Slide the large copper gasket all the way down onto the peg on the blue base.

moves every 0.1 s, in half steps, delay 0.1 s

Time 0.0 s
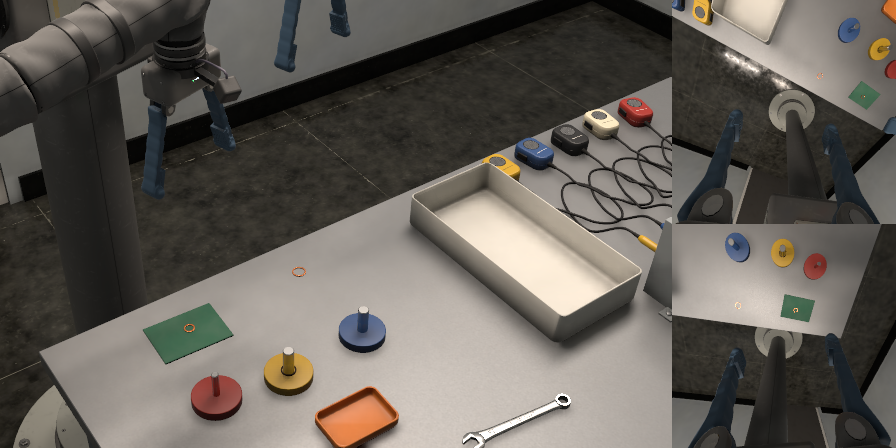C539 R456685505500600500441500420124e395635449 L497672564500600500441500419124e531629637

hold
R506508505500498500500 L504510495500498503500
R516520512500496500500 L509524487505498506500
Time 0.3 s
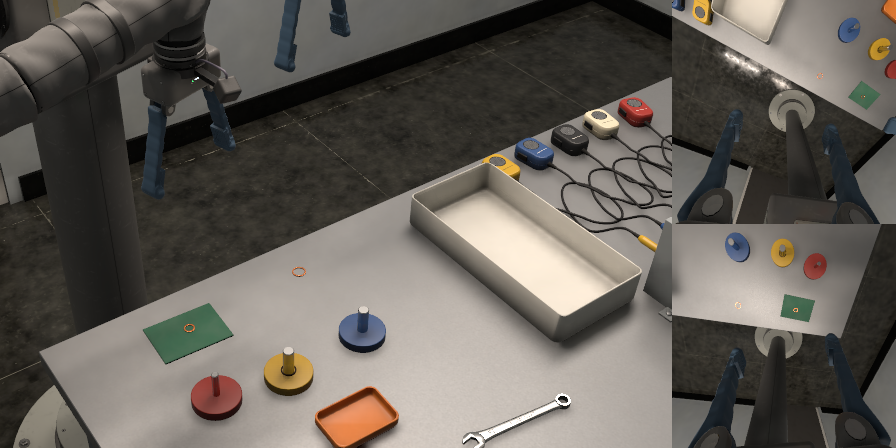C539 R456685505500600500441500420124e395635449 L497672564500600500441500419124e531629637

R531538522500494500500 L518546476508494513500
R543556529500490500460 L524566463511492518500
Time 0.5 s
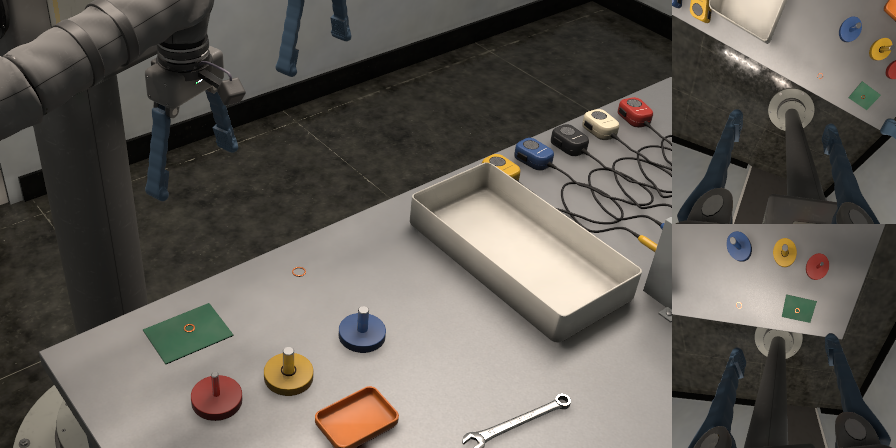C539 R458687506500600500442500419124e397635450 L498674563498600501441500419124e532630637

R555570537500488500460 L530584455514490522500
R559580541500486500460 L534594450517488525500
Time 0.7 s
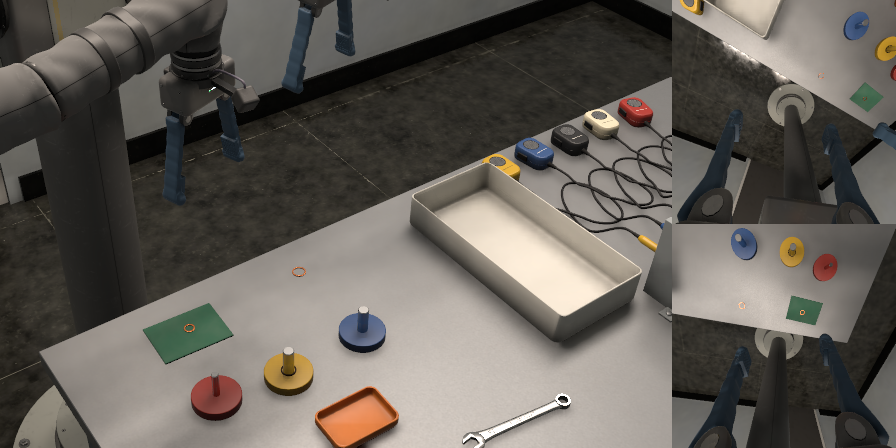C539 R462692508500600500444500417095e401637451 L500680560491600505444499417124e532633634

R563582543501486498460 L532600449517488525500
R563584543501486498471e562554533 L529602450516488526500
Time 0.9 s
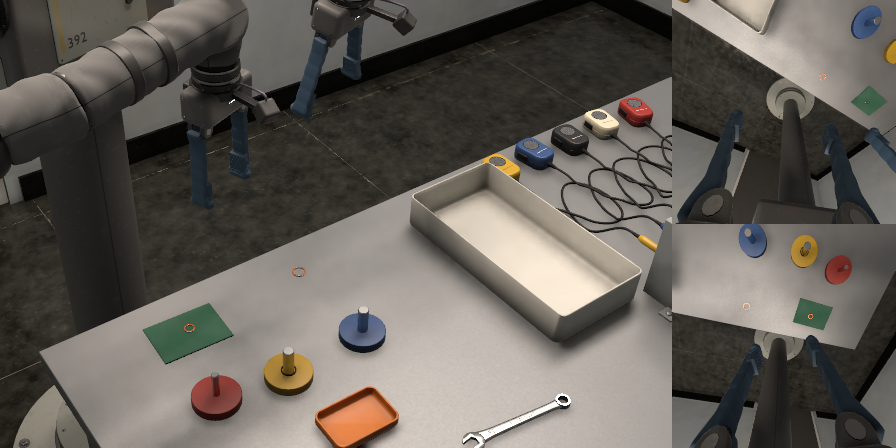C539 R467699512499600500448499415062e407640453 L503688555483598510447500415124e533637630

R561586542501486498500e559556535 L527602453514488525500
R561588539500486497500e556556538 L524604453516486526500
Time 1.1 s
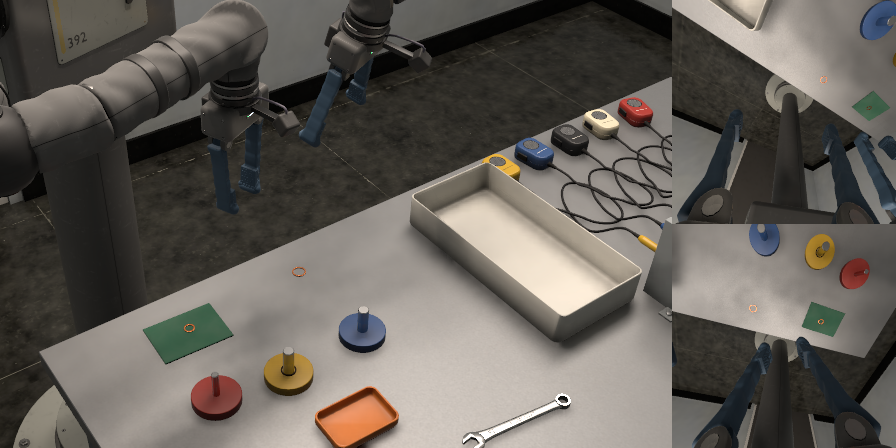C539 R473706516499600500451500413040e412644456 L505697551475596514450500414124e533642625

R559590538500486497500e551554539 L520606455517486525500
R557590537500486497500 L515608459517488525500
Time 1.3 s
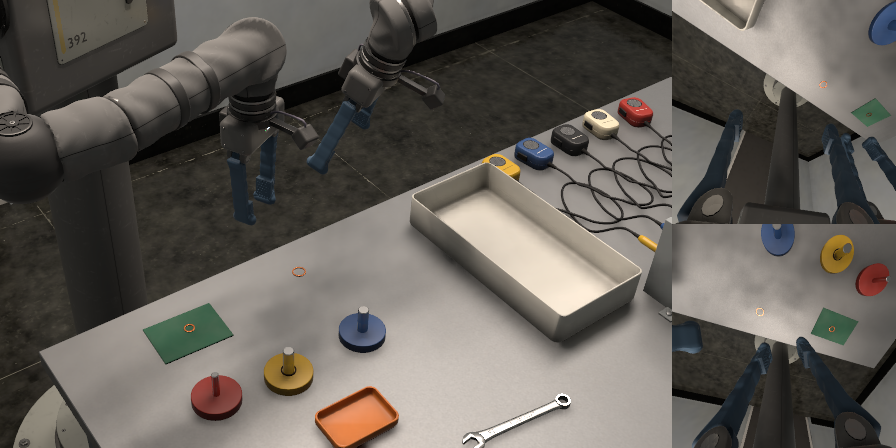C539 R478714519499600500455500411040e418649459 L507706547467593518453501412124e533647620

R555594533501486498500 L509612464515488523500
R552594530501486498500 L501612468514488525500e477574439
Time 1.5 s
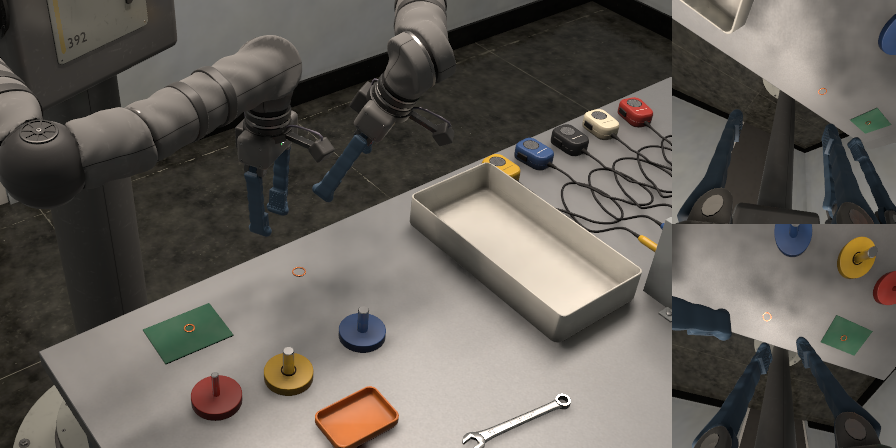C539 R483722522499600500459500409040e422654463 L509715544459589522456502410124e531652614

R545592523501486498500 L492606477514488522500
R537582517500488497500 L486594485512488521500
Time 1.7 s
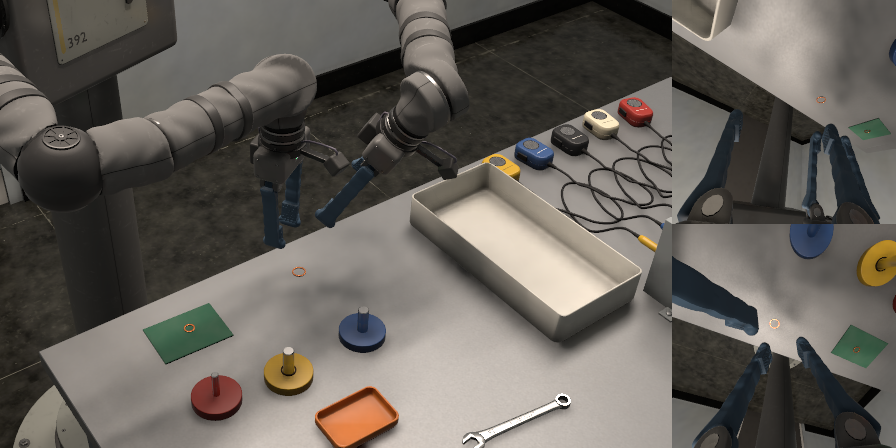C539 R487730525499600500463500407040e426658467 L509725541452584524459503409124e530658608

R527568510500490497500 L482574494511490515500
R518552503500494497500 L481554499506494512500
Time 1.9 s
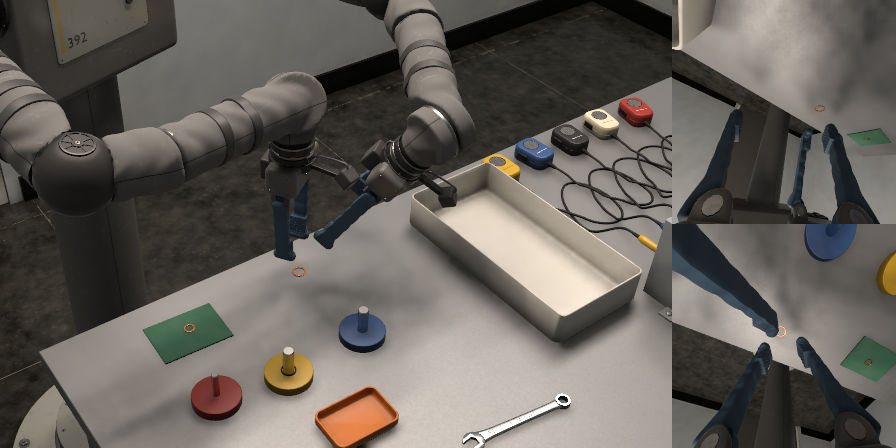C539 R490737526499600500466500406040e429662470 L507733540445580526462504408124e527664604

R509534501501496498500 L484534501504496508500
R506516499
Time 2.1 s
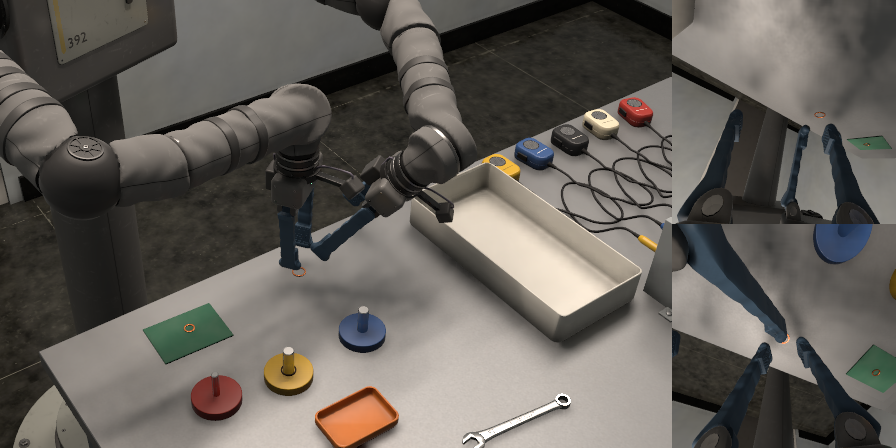C539 R492742526499600500468500405040e430665472 L506738540442577527464505407124e526668602

Re497512500
hold
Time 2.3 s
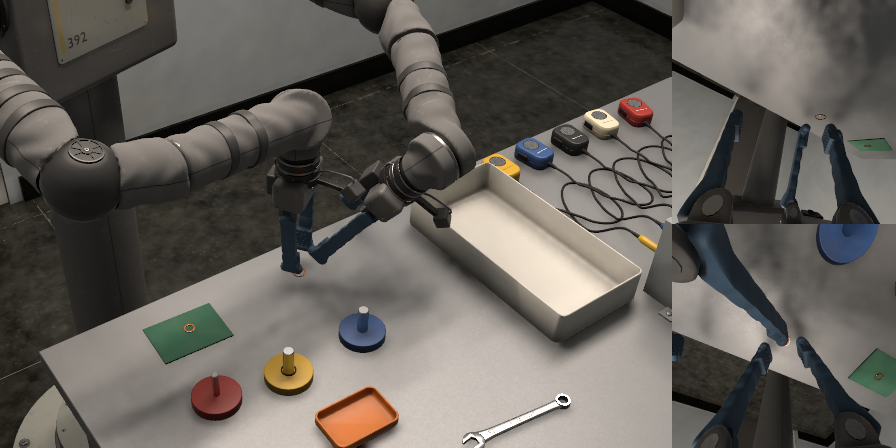C539 R492743526500600500468500405040e430666472 L505739540441576527464505407124e525669601

hold
R500500500
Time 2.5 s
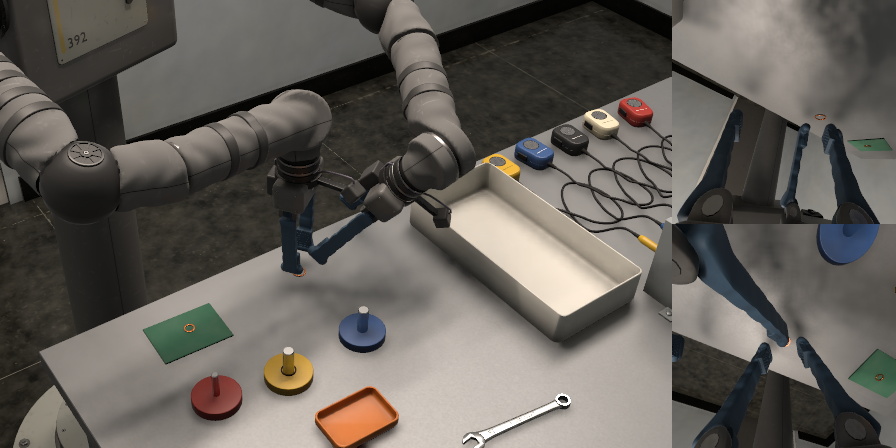C539 R492743526500600500468500405040e429667472 L505739540441576527464505407124e525669602

R501502498 L493506503
R504506498 L485510507
R508510496 L476518510
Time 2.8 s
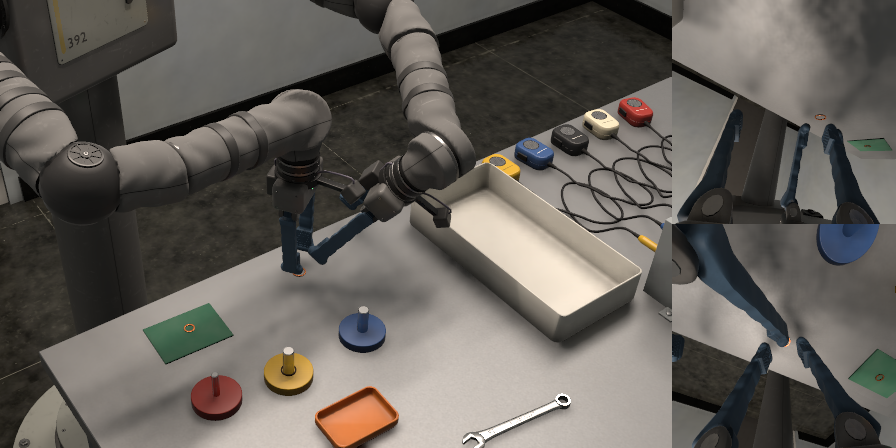C539 R492743526500600500468500405040e429667472 L505739540441576527464505407124e525669602

R510514497 L475522511
R510516497 L476526510
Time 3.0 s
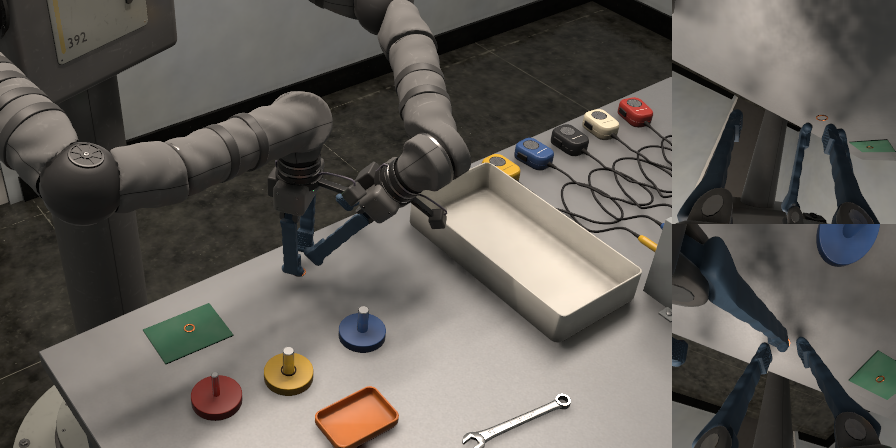C539 R493744526500600500468500405040e429667472 L503740541441576527464505407124e525671603

R508518496 L483526507
R507518497 L488522503
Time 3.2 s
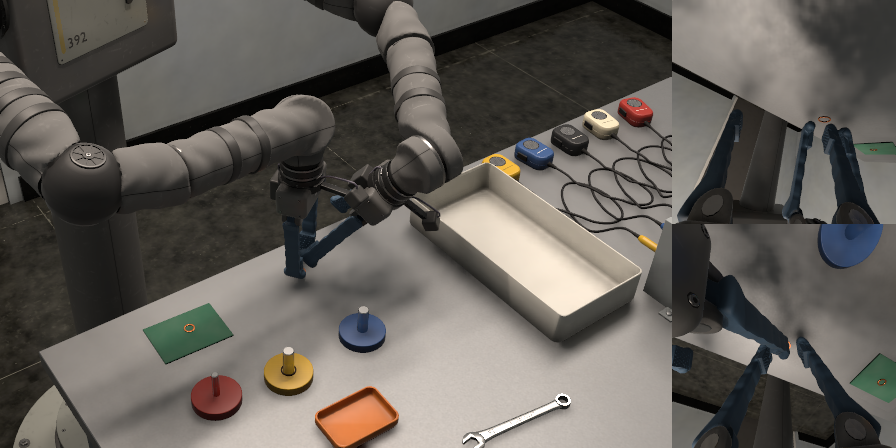C539 R493745526500600500468500405040e430668473 L501743542441576527464505407124e525672604

R504516498 L493516503
R503512500 L496514502
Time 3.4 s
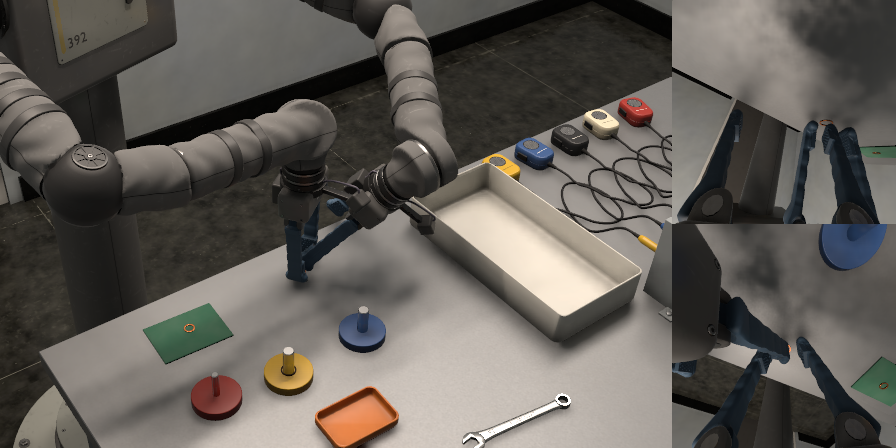C539 R494747525500600500468500405040e430669473 L499745542441576527464505407124e525674604

R501508498 L499514502
R500506500 L502510501
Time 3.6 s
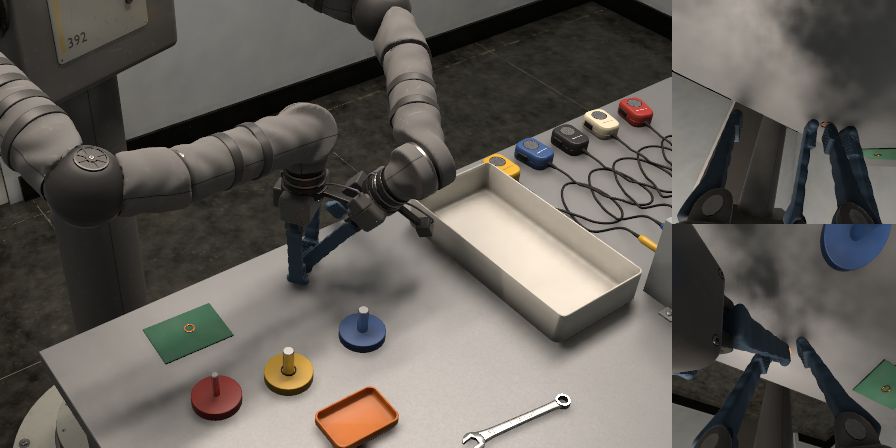C539 R494748525500600500468500405040e430669474 L499746542441576527464505407124e525675605

L503508500
L506508499501500498500
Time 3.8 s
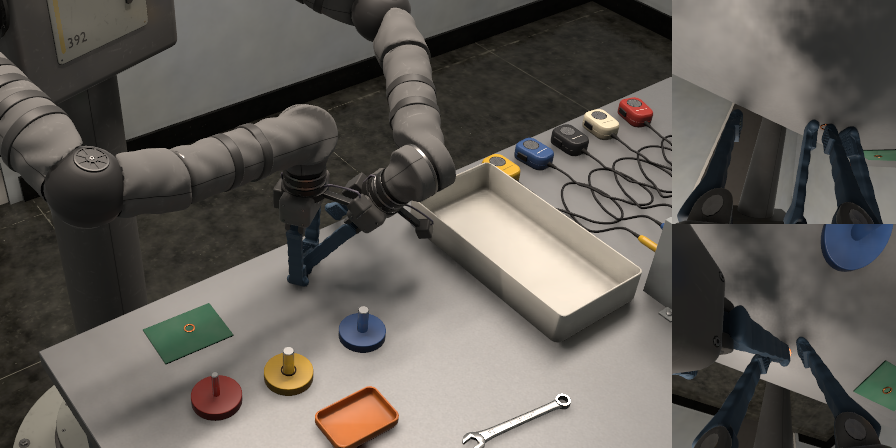C539 R494748525500600500468500405040e430670474 L499747542441576527464505407123e524675605

hold
L503506500
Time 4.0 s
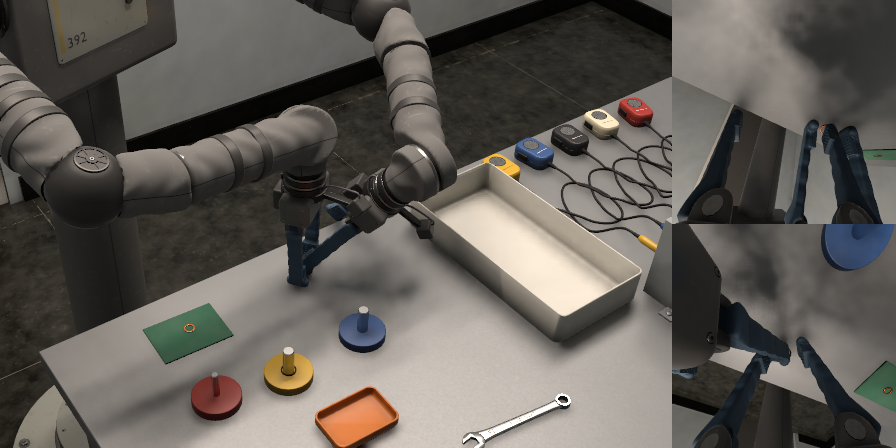C539 R494749525500600500468500405040e430670474 L499747542441576526464504407124e524675605

hold
hold
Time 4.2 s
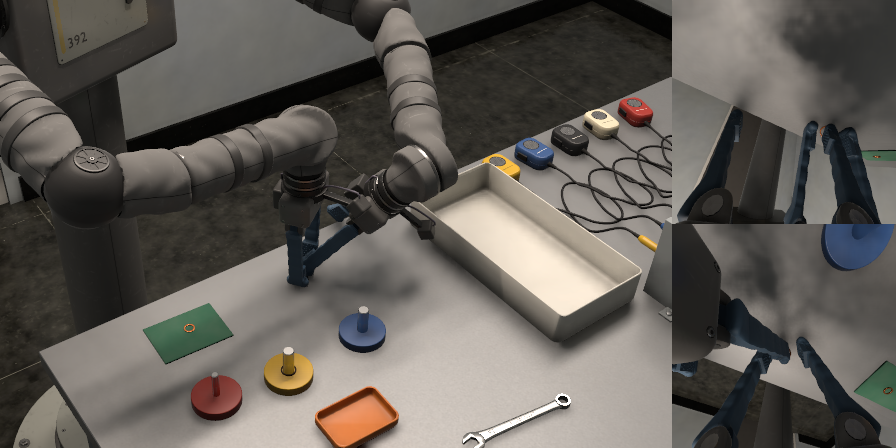C539 R494749525500600500468500405040e430670474 L500747542441576526464504407124e524675604

R500500500500500500478
hold
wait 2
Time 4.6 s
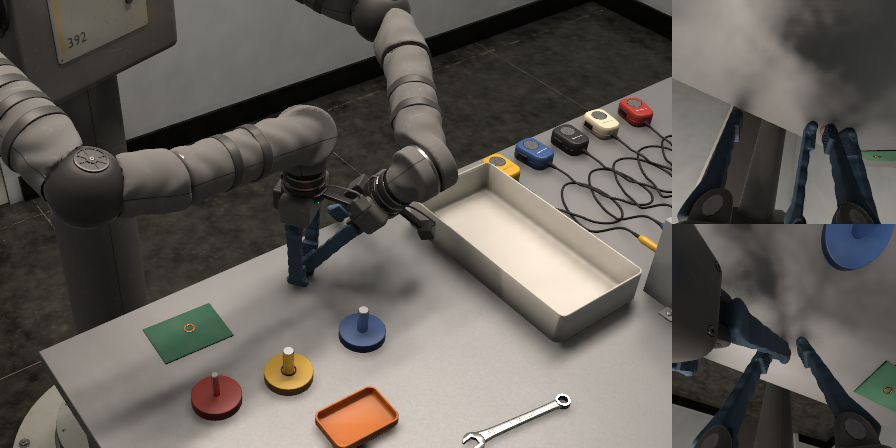C539 R494749525500600500468500405040e430670474 L500747542441576526464504407123e524675604

hold
hold
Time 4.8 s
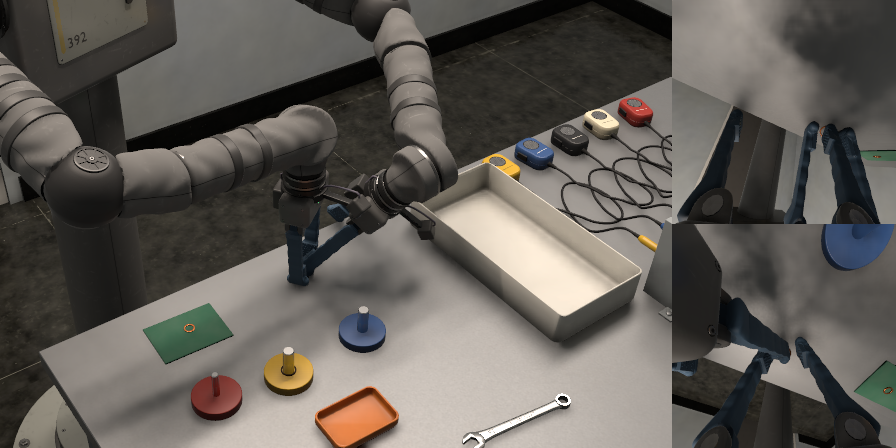C539 R494749525500600500468500405027e430670474 L500747542441576526464504407124e524675604

L502502501
L508496499
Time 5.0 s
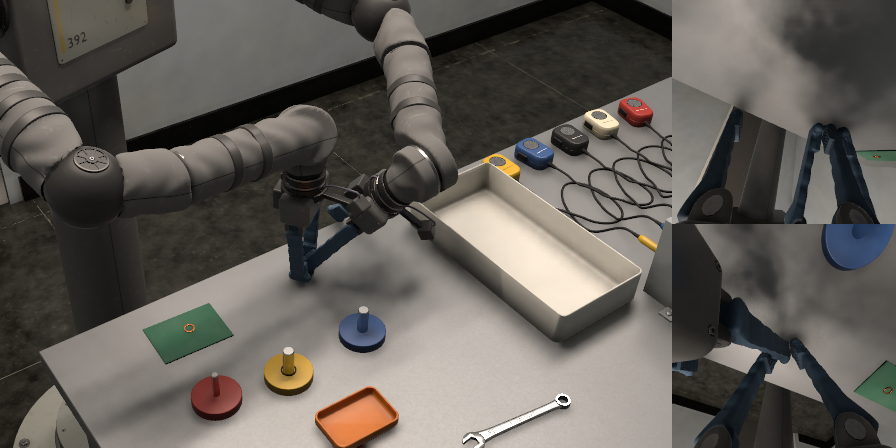C539 R494749525500600500468500405021e430670474 L500747542441576526464504407124e524675604

L516486495
L533470489
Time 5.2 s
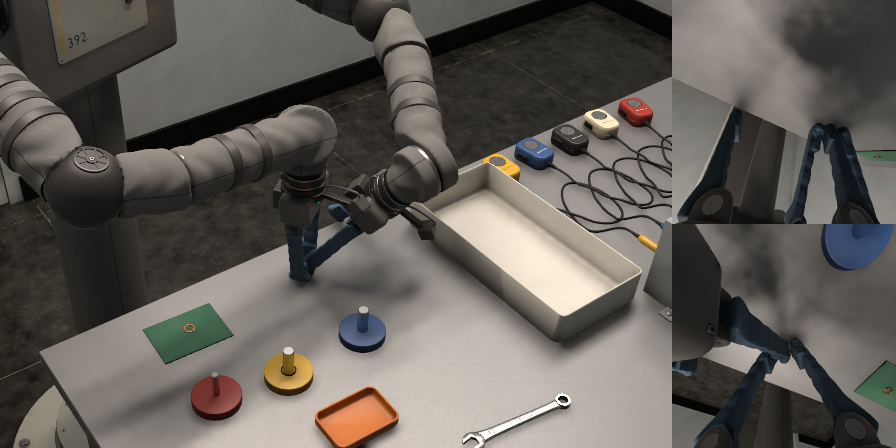C539 R494749525500600500468500405021e430670474 L500747542441577527464505407124e524675604

R500496500 L542454486
R501482498 L547450487498502496500
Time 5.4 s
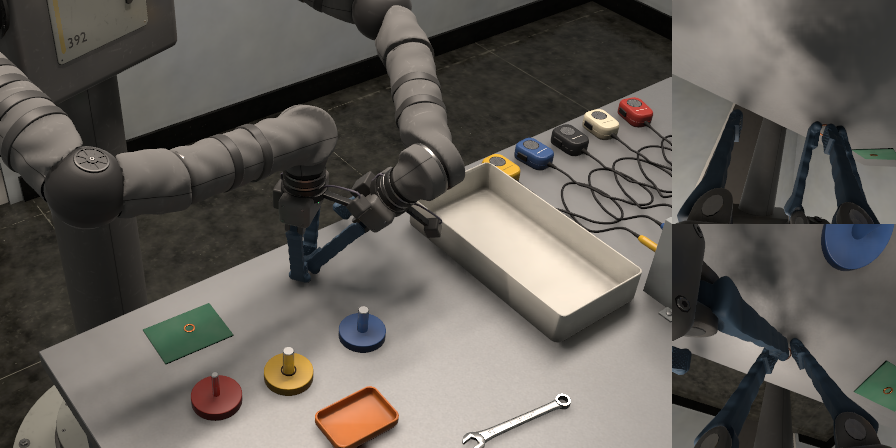C539 R494748525500600500468500405021e430670474 L503744541441576527464505407124e525673603

R502460497498500499493 L543450492496504492500
R509434487497500493500 L542440506492506487500
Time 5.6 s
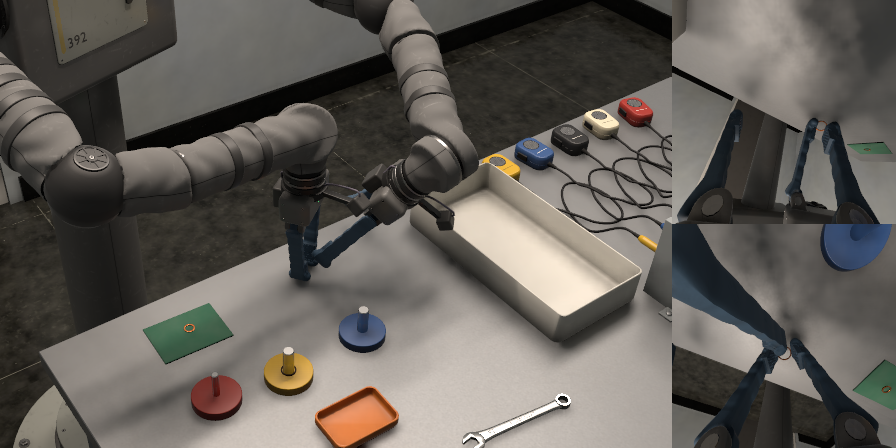C539 R495747525500600500468500405021e430669474 L507740540442577526464505407124e525669601

R518416476498500486500 L546426521490508483500e524450545
R534416453496500478504 L545414543487510481500
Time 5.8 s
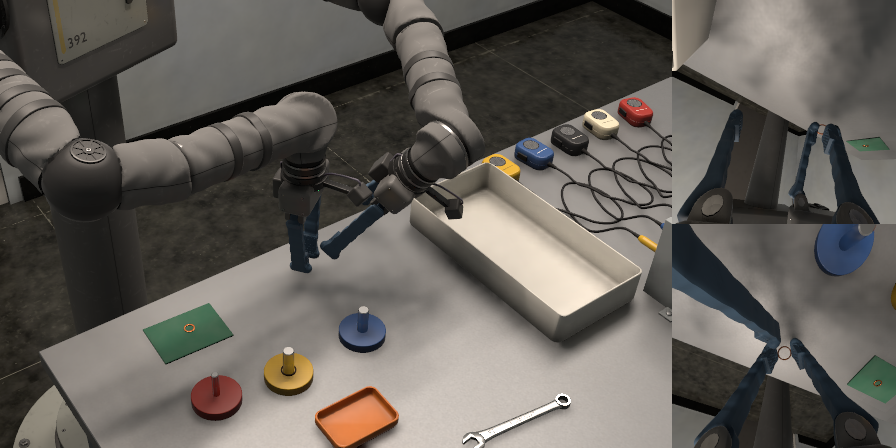C539 R495741524502600499468500405021e430666473 L511735540446580526462504407124e526666602

R548426434495500469500e462472457 L540410561486510478500
R560448415494500464500e455490457 L529412576486510478500
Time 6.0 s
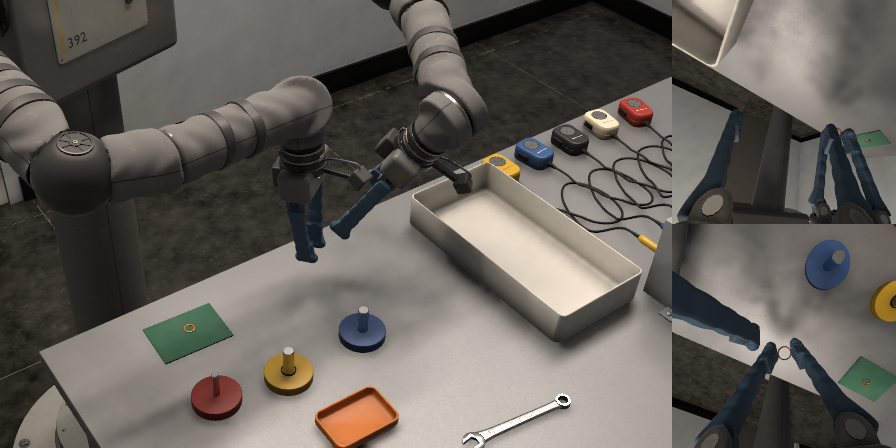C539 R498734520509600498468501405020e428662470 L515727544452584524460503408124e529661607

R565464407494500461500 L520416584486510478500
R569484402493500458500e449498461 L513428581489510482500
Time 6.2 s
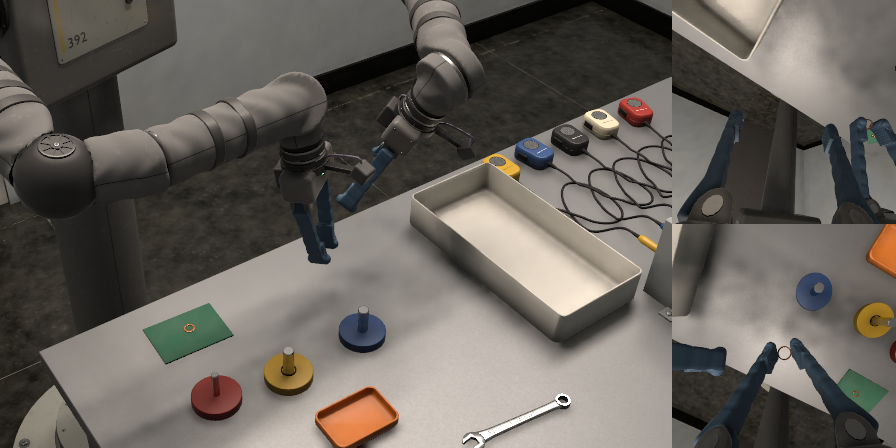C539 R503729512520598497469503405021e424660466 L518719551459589521457502410124e532656617

R569496402493500458500 L510442571490510483500
R561508413494500461500 L504458555494506488500
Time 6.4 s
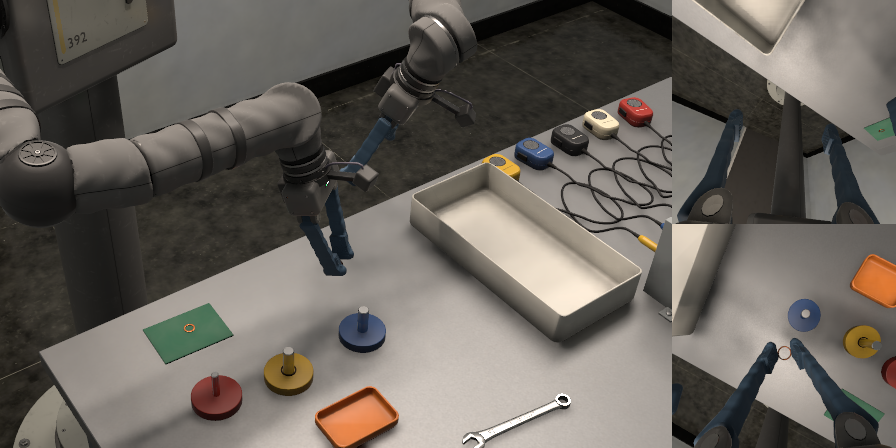C539 R509728504531595495469505405021e420660463 L519713558465592518455501411124e533651627

R550518428495500466500 L502470541496504492500
R536526450494500474500 L500482524498502496500
